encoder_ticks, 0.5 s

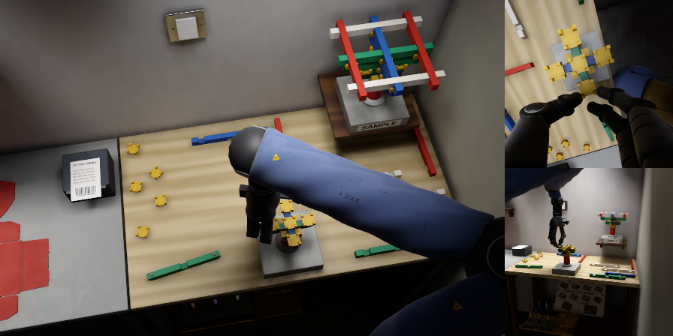R joints 125 35 -117 122 -71 22 -12, 628 -152 179, -4 -2 -100, -99 -11 4, 15, tips 0 -22 176, 15 22 178, -15 8 176. Torso joints 573. Base. Camera 169 -286 1343, 44 15 -88, 30 -95 -1
3467,2442,714,3437,1236,2304,1908,15,0,-22,176,15,22,178,-15,8,176,573,0,0,2048

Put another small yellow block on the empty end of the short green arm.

3461,2441,712,3437,1238,2297,1908,0,0,-18,175,15,16,176,-15,8,176,574,0,0,2048
